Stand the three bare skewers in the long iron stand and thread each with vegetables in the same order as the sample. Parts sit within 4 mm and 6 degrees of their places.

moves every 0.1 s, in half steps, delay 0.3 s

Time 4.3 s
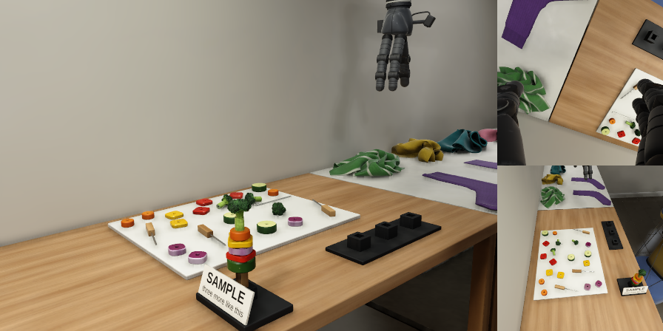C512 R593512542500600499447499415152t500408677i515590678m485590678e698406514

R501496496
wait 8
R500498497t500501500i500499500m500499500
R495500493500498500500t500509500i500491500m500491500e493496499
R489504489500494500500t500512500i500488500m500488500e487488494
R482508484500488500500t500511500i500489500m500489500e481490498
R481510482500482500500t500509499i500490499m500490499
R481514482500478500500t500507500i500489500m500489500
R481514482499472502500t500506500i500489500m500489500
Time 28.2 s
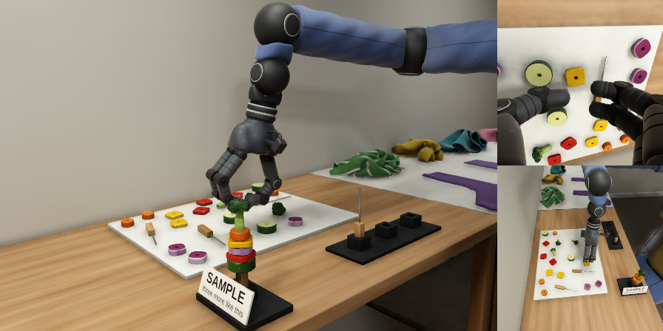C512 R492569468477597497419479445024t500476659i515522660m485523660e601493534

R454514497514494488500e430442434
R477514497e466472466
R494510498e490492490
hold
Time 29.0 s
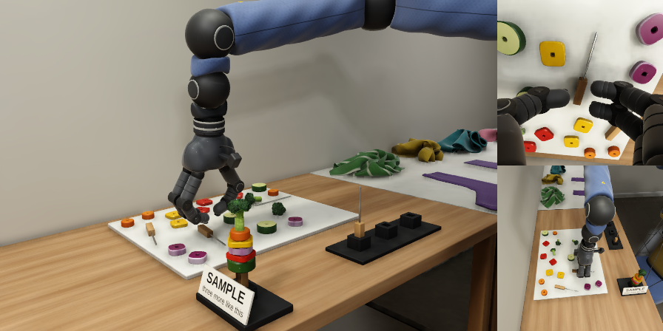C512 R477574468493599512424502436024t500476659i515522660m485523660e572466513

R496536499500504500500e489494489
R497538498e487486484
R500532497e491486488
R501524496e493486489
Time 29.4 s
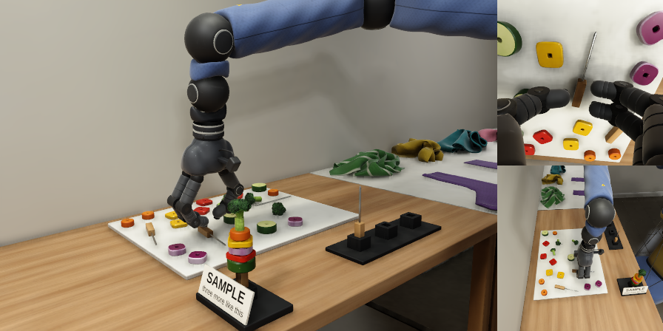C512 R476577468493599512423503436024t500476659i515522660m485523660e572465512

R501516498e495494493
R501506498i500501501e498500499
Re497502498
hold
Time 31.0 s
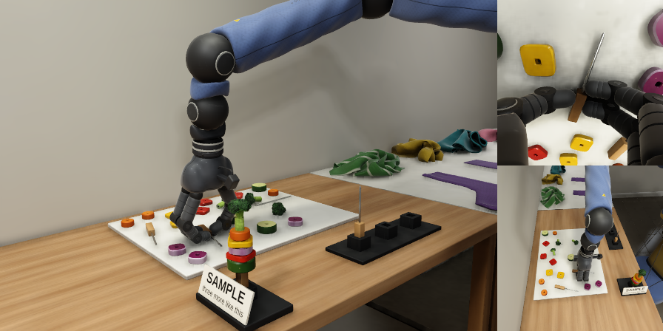C512 R476584468493599512422502437009t500482659i515515659m485514661e569460508

hold
Ri500497500m500494497
hold
R503500500
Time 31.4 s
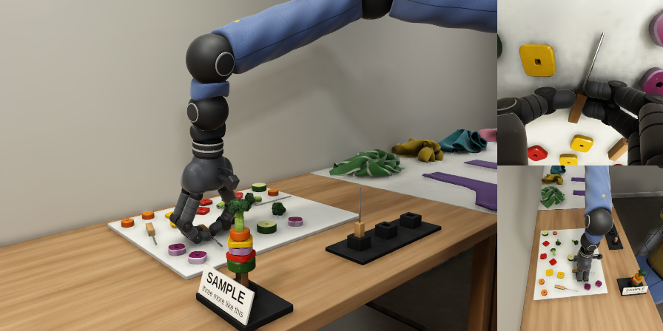C512 R476585468493599512422502437008t500484658i515515657m485513660e569460508

R503490500
R507476498
R522456495495502506500
R542444495488504516500
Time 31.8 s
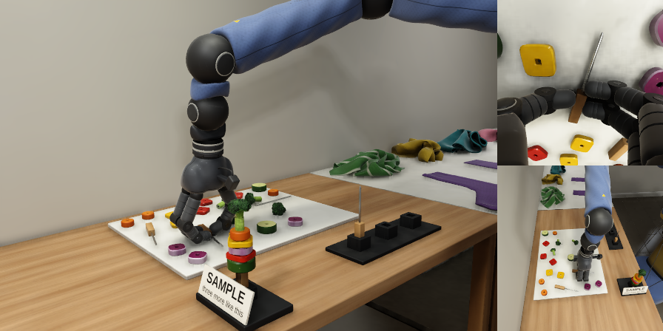C512 R476585468493599512422502437007t500484658i515514658m485513660e569460508

R558452497483508522500e605488577
R564464497477512525500t500505498m500494498e621500582
R565470495475512526500t500506497i500497499e630522584
R565476495473514525500
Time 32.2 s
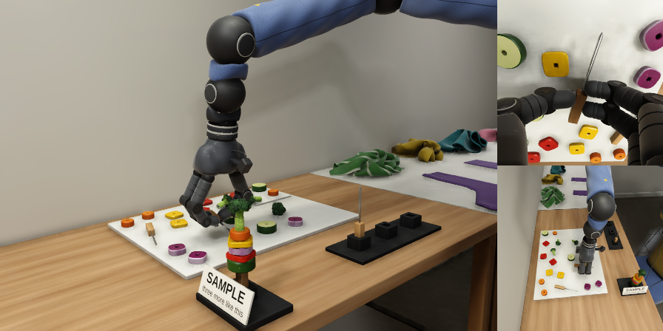C512 R482576468485599506421492439007t500484658i515514658m485513660e579457515

R565478495471518523500i500496499m500493497
R565480495470520522500
R568482495465522521500
R571484495464522520500e652564546
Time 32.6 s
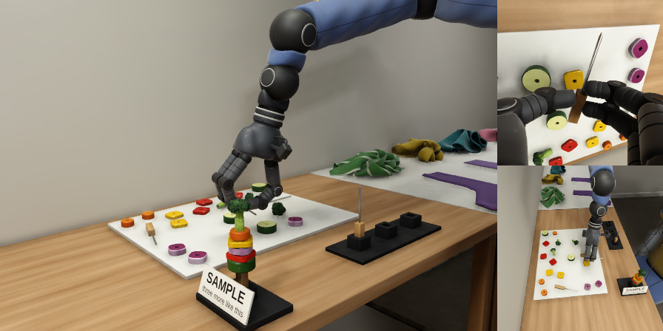C512 R496570467467594491419467452007t500484658i515514658m485513660e606459533

R571484494462524519500e655562536
R569486493459526516500e655566526
R569488493456526517500e663568516
R571488494455524515500
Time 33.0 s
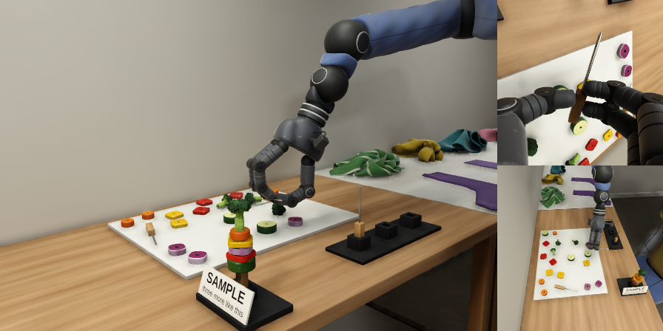C512 R510565466450583477419445477007t500483658i515513659m485513660e637471545

R574488497449524513500
R573490494447524512500
R579492493443524511500
R585494493436522510500
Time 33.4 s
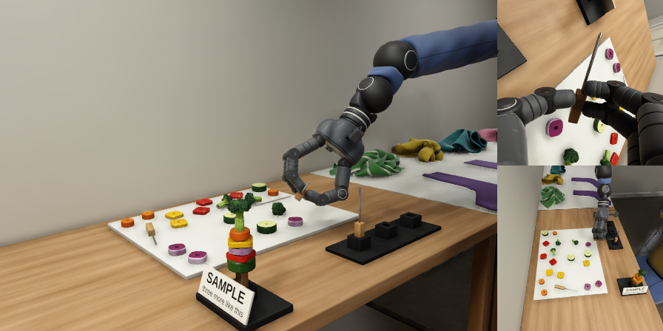C512 R525562465436567464425435513007t500483658i515513659m485513660e670484548

R590494492433520511500
R596496491429518510500
R596500491430512511500
R587506492441506510500
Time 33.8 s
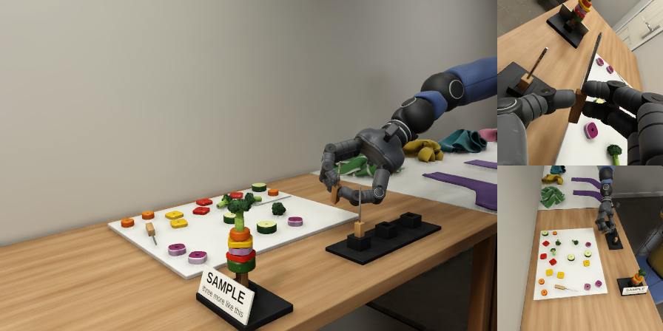C512 R543560463424544452435446553007t500483658i515513659m485513660e704494543

R569514493459504506500
R539518495479502504500
R518516496492498501500
R504508498497498500500t500505498m500495498
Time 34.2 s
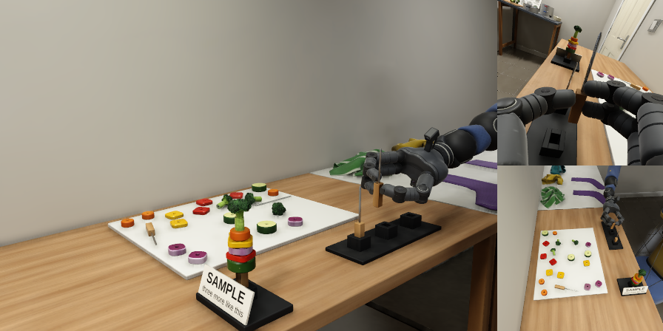C512 R562560462418515445443473578007t500483658i515513659m485513660e728496533

Rt500504499i500498499
R501498496
hold
hold
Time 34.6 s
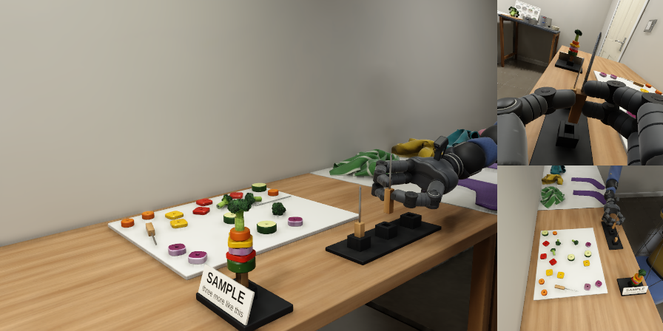C512 R566562462417511445444478580007t500483659i515513659m485513661e731497531

R501508498
R501516498498500499500
R501520498500500497500
R501520498500500497500
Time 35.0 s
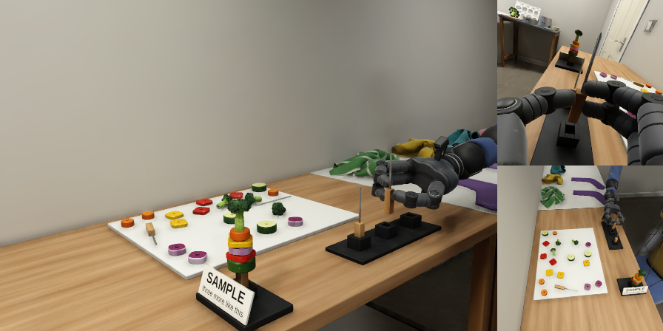C512 R566563461417511445444478580007t500483659i515513659m485513661e731497531

R497514498
R494508495
R495504493
R497504495
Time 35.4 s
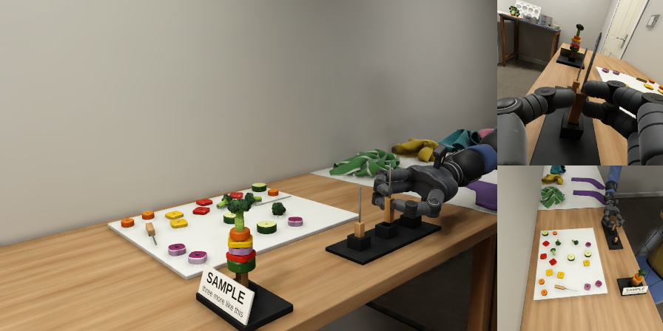C512 R566567462418512445443479580007t500483659i515513659m485513661e729498532

R498506496
R501510498
R502518497
R501522496t500503498m500496498
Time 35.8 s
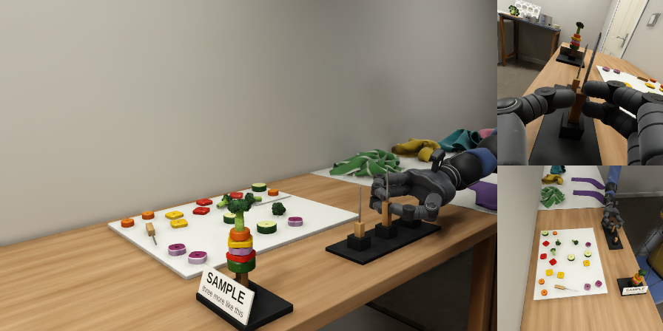C512 R565569461418512445443479580007t500483659i515513659m485513661e727499533

R500514497t500501499i500499499m500498499
Rt500499500i500501500m500500499
Rt500498500i500502500m500502500
Rt500496500i500504500m500503500
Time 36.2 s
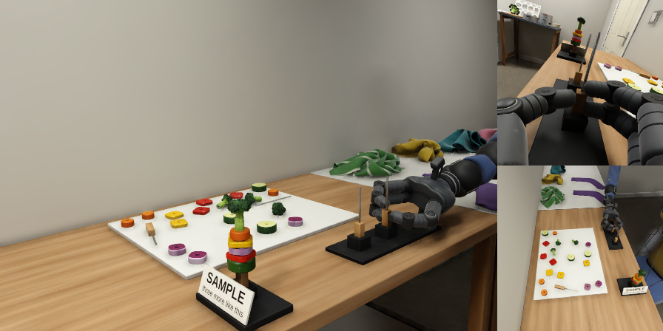C512 R565573461418512445443479580007t500484659i515513659m485514661e725500534

Rt500495500i500505500m500504500
Rt500494500i500506501m500509499
Ri500505501m500507499
Ri500504501m500504499
